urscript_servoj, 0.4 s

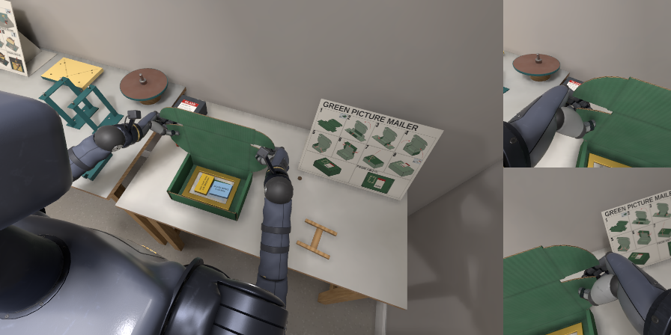R joints 2 12 -8 120 15 -60 62, 542 -134 211, 38 67 -64, 87 -49 0, 12, tips 15 32 125, 21 59 126, 4 59 125, -13 60 122, -28 61 110. L joints 6 39 -21 120 18 -51 89, 540 179 210, 38 -66 -64, -86 -51 0, 10, tips 15 -33 125, 21 -59 125, 4 -57 126, -12 -61 122, -28 -60 110. Torso joints 809. Base. Camera 81 -221 885, 51 13 -85, 32 -95 4
servoj([0.0367, 0.2008, -0.1444, 2.0971, 0.2559, -1.0541, 1.0858]) # right
rq_move(224) # right
set_thumb([0.015, 0.032, 0.125]) # right
set_index([0.021, 0.059, 0.126]) # right
set_middle([0.004, 0.059, 0.125]) # right
set_ring([-0.013, 0.060, 0.122]) # right
set_little([-0.028, 0.061, 0.110]) # right
servoj([0.1087, 0.6871, -0.3692, 2.0996, 0.3154, -0.8951, 1.5519]) # left
rq_move(228) # left
set_thumb([0.015, -0.033, 0.125]) # left
set_index([0.021, -0.059, 0.125]) # left
set_middle([0.004, -0.057, 0.126]) # left
set_ring([-0.012, -0.061, 0.122]) # left
set_little([-0.028, -0.060, 0.110]) # left
set_torso([0.809])
set_base([0.000, 0.000, 0.0000])

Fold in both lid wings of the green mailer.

servoj([0.0367, 0.2020, -0.1437, 2.0961, 0.2582, -1.0542, 1.0850]) # right
rq_move(242) # right
set_thumb([0.015, 0.033, 0.124]) # right
set_index([0.021, 0.051, 0.126]) # right
set_middle([0.004, 0.052, 0.125]) # right
set_ring([-0.013, 0.061, 0.121]) # right
set_little([-0.028, 0.053, 0.110]) # right
servoj([0.1097, 0.6868, -0.3705, 2.0993, 0.3162, -0.8963, 1.5513]) # left
rq_move(239) # left
set_thumb([0.015, -0.031, 0.124]) # left
set_index([0.021, -0.051, 0.126]) # left
set_middle([0.004, -0.052, 0.125]) # left
set_little([-0.028, -0.053, 0.110]) # left
set_base([0.000, 0.000, 0.0002])
